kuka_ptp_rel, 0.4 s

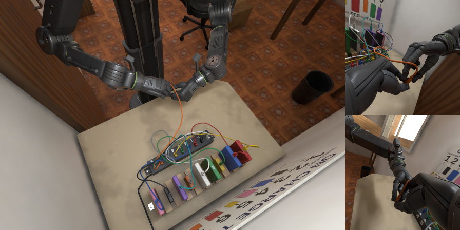R joints -23 35 -4 129 66 -52 -25, 339 -139 162, 4 40 -91, 70 64 31, 10, tips 12 24 104, 13 55 105, 6 37 62, -8 34 55, -18 33 50. L joints 17 12 -47 90 80 -55 5, 346 -129 144, -64 -61 -47, -70 71 3, 0, tips 12 -31 105, 14 -46 106, 5 -37 55, -8 -35 49, -18 -34 44. Torso joints 936. Base. Camera 671 -340 759, -35 25 -90, 57 82 1

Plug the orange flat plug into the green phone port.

R: PTP_REL {A1 0.19, A2 -0.14, A3 -0.23, A4 -0.01, A5 -0.29, A6 -0.05, A7 0.19}
R: GRIP(1.4)
R: SET_thumb({thumb_x 0.1, thumb_y 6.0, thumb_z 0.0})
R: SET_index({index_x 0.1, index_y -5.9, index_z 0.1})
